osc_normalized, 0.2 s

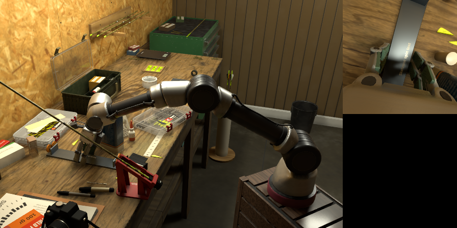R 926 -562 24, 25 -24 -94, -70 -71 0, 60. Camera 1215 691 852, -43 -78 -46, -88 47 2

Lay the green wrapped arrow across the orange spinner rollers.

[0.000, 0.000, 0.000, 0.000, 0.000, 0.000, -0.35]
